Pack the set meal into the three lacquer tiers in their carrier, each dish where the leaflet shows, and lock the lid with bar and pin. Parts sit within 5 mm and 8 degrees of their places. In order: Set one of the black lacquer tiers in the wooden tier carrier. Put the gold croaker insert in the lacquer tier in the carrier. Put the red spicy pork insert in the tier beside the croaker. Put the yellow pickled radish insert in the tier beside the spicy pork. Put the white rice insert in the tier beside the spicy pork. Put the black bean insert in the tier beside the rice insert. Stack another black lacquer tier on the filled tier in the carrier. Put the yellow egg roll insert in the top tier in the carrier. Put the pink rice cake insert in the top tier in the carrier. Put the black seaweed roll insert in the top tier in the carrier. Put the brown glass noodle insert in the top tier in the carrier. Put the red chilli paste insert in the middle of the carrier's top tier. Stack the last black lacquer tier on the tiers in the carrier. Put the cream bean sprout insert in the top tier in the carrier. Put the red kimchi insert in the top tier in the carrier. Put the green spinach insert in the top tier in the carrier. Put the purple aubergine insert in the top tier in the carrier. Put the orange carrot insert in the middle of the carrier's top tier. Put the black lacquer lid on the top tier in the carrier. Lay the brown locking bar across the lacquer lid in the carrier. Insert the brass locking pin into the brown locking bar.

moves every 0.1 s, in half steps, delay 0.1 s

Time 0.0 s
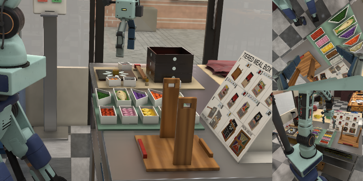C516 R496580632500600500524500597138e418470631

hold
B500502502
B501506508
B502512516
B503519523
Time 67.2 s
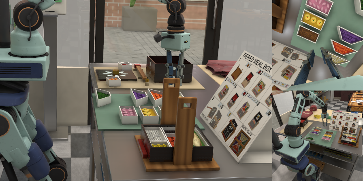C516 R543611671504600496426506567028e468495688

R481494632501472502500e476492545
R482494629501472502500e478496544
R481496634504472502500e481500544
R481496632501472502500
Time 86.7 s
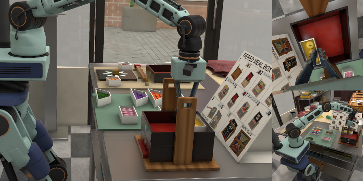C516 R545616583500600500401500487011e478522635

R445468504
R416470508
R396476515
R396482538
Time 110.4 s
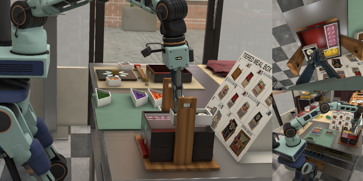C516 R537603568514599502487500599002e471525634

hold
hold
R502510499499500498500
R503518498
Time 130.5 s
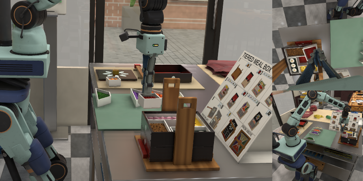C516 R517600593500600501471499596002e470501660

R589514455498518497500
R569510478498512497500
R544508489498508497500
R523502498
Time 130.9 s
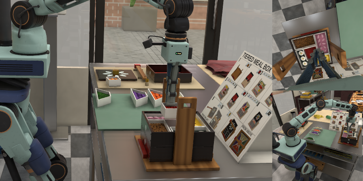C516 R534603581499600500484500599002e477521647

hold
hold
hold
hold
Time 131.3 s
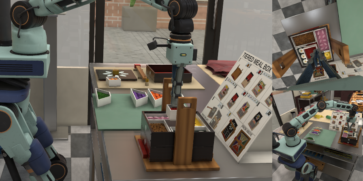C516 R537603581501600499486501599002e478523646

R501508502
R501516502500502500500
R500520500
R500518500
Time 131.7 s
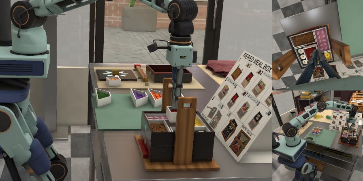C516 R537606581500600499487501599002e478523646

R500518500
R502520499
R502524499506500501500
R500526497511500502500
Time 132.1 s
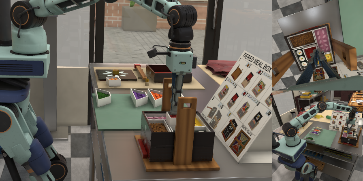C516 R537610581500600500487500599002e479525646

R499526496511500502500
R499518496508500501500
R499508498
hold
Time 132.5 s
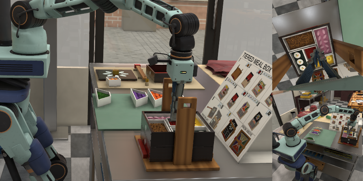C516 R537615580499600507487493599002e478533639

hold
R500500500500500500510
R500500500500500500505
hold
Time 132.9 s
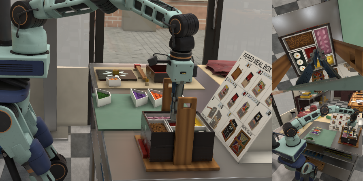C516 R537615580499600507487493599009e478533638

hold
R500500500
R500488500
R496472501
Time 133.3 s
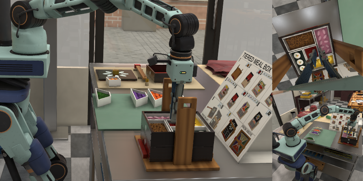C516 R537615580499600507487493599011e478533638

R467464502e496448531
R433466510
R417472540497498500500
R417482570
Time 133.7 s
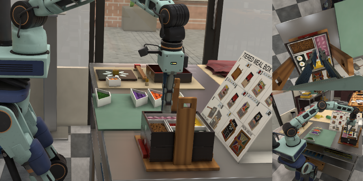C516 R527608582500600507487493599011e477522644

R443494600
R470502620500498503500
R493506630e487450592
R505506629500498503500e489464588
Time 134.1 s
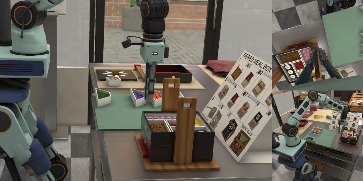C516 R517607605500600506486495599011e471501663

R514508625
R521510624500498503517
R527510625498498501500
R527512625
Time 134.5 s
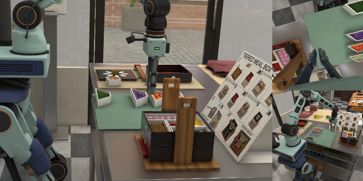C516 R521608632500600504485496599014e468494681

R527510625e489498568
R525510624500500500500
R528512627500498500500
R527512625500498500500
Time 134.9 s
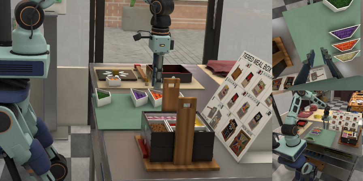C516 R527611660500600503484497599028e465493696

R527510622
R527510622e496516561
R528510624500498500500
R527512625
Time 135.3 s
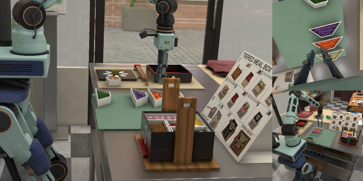C516 R533613686499600503484497599028e464496709

R528512627499498498500
R528512624
R529510626
R529510626e502544553
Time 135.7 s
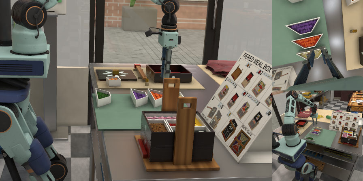C516 R539615713500600501482499598028e463501721

R528512624
R528512624499498498500
R528510624
R527512622
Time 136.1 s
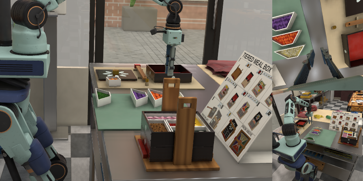C516 R545618740499600500482500598028e465512732

R527512615
R526510598
R520506573502500499500
R512504543
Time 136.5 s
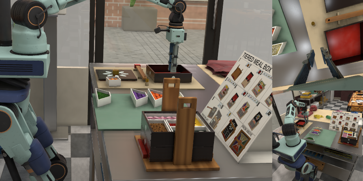C516 R550620764499600500481500598028e469528737

R507500520
hold
hold
R500498500
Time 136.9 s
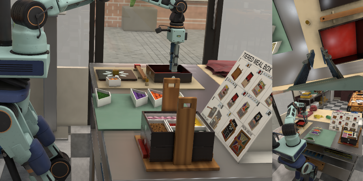C516 R552620768500600500481500598028e471533738

hold
hold
hold
B500504500
B500510500
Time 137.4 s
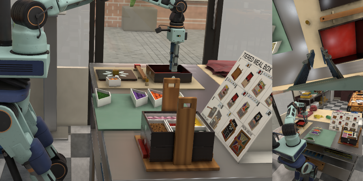C516 R552620768500600500481500598028e471533738

B500516500
B500520500
B500524500
B500528500
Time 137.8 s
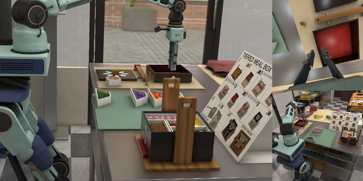C516 R551620775500600500481500598028e470533744

B500532500
B500534500
B500535500
B500537499
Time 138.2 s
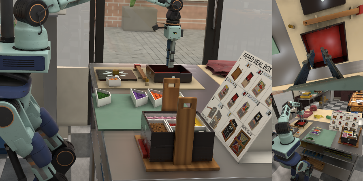C516 R549620789500600500481500598028e468533757

B500537499
B500535500
B500533500
B500530500
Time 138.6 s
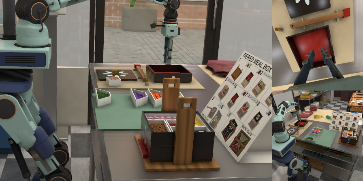C516 R547620805500600500481500598028e466533773

B500527500
B500523500
B500519500
B500514500
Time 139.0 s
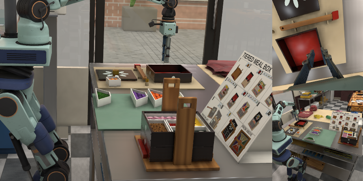C516 R545620816500600500481500598028e465533784

B500509500
hold
hold
hold
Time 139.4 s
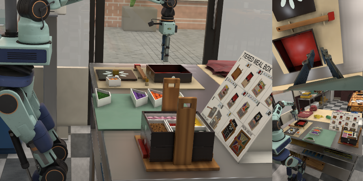C516 R545620819500600500481500598028e464533789

R500508500
R498520501
R498530501
R500536503
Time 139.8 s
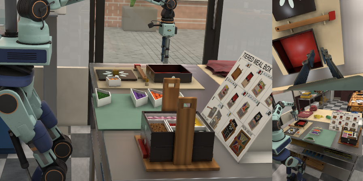C516 R545623819500600500481500598028e464534789

R500538503
R500538500
R500532500
R500524500
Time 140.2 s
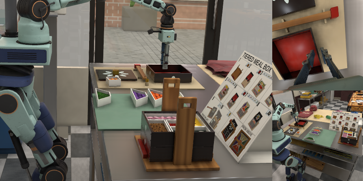C516 R545631819500600500481500598028e465538789

hold
R500502500
R500500500500500500472
hold
